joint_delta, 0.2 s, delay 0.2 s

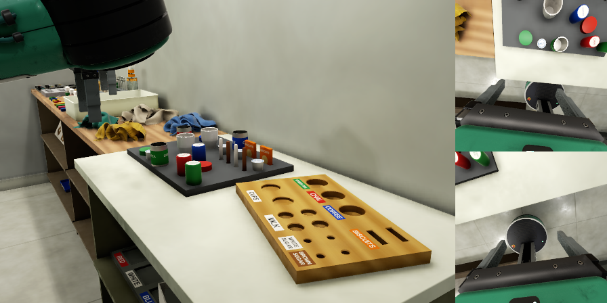R joints 102 41 -81 129 -72 98 -90, 403 -133 253, 0 0 -100, 0 -100 0, 110. L joints 105 58 -92 113 102 -97 56, 517 288 241, 0 0 -100, 0 -100 0, 110. Torso joints 582. Base. Camera 303 -893 378, 43 86 -28, 89 -45 -2

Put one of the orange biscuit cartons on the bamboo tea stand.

R500496499495500501499500 L498501499496500501496500 B506506511
